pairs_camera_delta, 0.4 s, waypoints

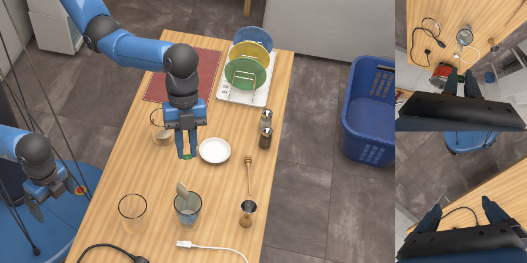R -361 179 1282, -2 62 78, 59 -62 51, 94. L -26 46 1194, 5 89 45, 99 -11 12, 20. Camera 1271, 2 -62 -78

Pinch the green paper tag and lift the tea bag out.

R: position x=+0 y=+0 z=+0 | L: position x=+2 y=+1 z=+3 rotation rx=+0.1 ry=-0.2 rz=-0.6 grip=-3
